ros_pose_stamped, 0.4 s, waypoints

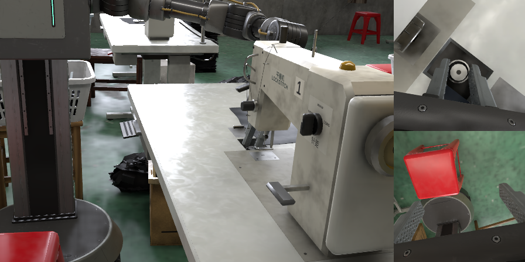R 554 -260 189, 0 0 -100, 0 -100 0, 110. L 507 559 2, 28 -41 -87, -89 -44 -8, 29. Camera 1556 139 446, -91 24 -35, 23 97 5
right_pose: {position: {x: 0.5535, y: -0.2600, z: 0.1890}, orientation: {x: -1.000, y: 0.000, z: 0.000, w: 0.000}}
right_gripper: {position: 0.1100}
left_pose: {position: {x: 0.5066, y: 0.5593, z: 0.0017}, orientation: {x: 0.816, y: -0.518, z: 0.233, w: 0.102}}
left_gripper: {position: 0.0288}

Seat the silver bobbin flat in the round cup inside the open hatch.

right_pose: {position: {x: 0.5536, y: -0.2601, z: 0.1888}, orientation: {x: -1.000, y: 0.000, z: 0.000, w: 0.000}}
left_pose: {position: {x: 0.4991, y: 0.5579, z: 0.0269}, orientation: {x: 0.816, y: -0.518, z: 0.234, w: 0.101}}
left_gripper: {position: 0.0287}
